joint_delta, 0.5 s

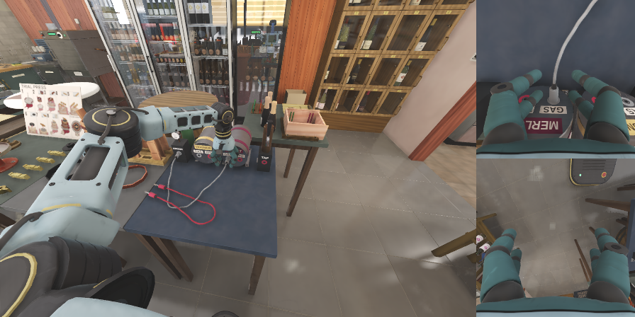R joints 2 129 16 98 -49 99 106, 384 -382 333, 0 0 -100, 0 100 0, 112, tips 19 -66 131, 19 66 131, -19 66 131, -19 -66 131. L joints 104 46 -115 73 -77 78 132, 567 324 75, 1 0 -100, -32 95 0, 43, tips 19 31 131, 19 -28 131, -19 -29 131, -19 29 131. Torso joints 670. Base. Head 27 40. Camera 129 38 530, 68 35 -64, 45 -89 0

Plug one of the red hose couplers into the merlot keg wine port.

R498501501499500500500500 L610693497781457572655503t500501500i500497500m500497500r500503500
